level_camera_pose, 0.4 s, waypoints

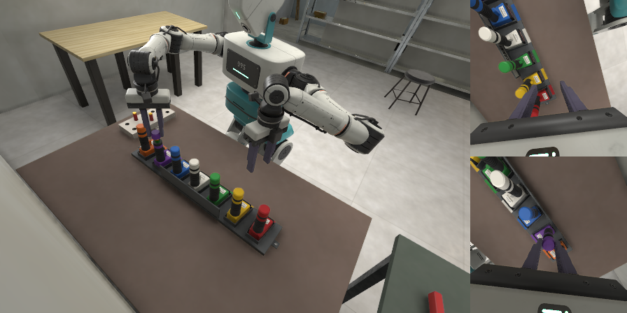R -239 553 656, 0 100 1, -99 0 -14, 33. L 126 525 508, 1 100 0, 79 0 61, 60. Base. Camera 747, 7 70 71, 100 -9 0
R440638414500600501401500486033 L532631377501600500579500561060 B500500500

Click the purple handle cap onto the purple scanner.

R441642414501600501401501486000 L532631377500600500579500562060
